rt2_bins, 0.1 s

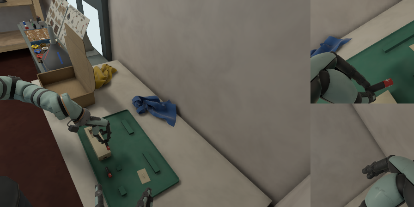R 455 -60 290, 32 93 -15, 94 -33 -1, 81, tips 13 -10 103, 18 89 104, 3 90 105. L 427 255 77, 12 -31 -94, -95 -32 -1, 1, tips 13 -29 104, 14 -48 105, 6 -37 58. Base. Camera 440 -245 678, 25 72 -64, 96 -27 7

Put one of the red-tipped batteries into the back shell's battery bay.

0 128 128 128 128 128 128 0 128 128 128 128 128 128 128 128 128 119 148 128 138 131 129 255 128 127 128 128 129 127 128 128 128 128 128 128
